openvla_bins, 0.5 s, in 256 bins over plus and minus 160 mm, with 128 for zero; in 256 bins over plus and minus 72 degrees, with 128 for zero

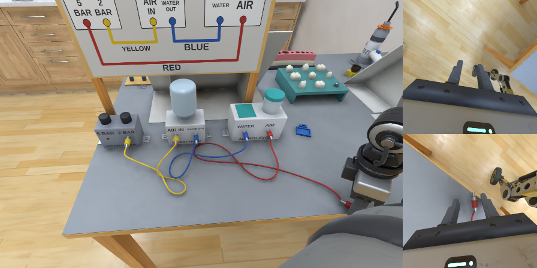R 352 156 440, 17 78 61, -59 57 -57, 49. L -533 129 253, -5 63 78, 89 -33 32, 33. Base. Head -27 46. Camera 1292, 0 -70 -72

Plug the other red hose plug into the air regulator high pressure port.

129 129 130 128 128 128 8 128 128 128 128 128 128 76 128 128 128 128 128
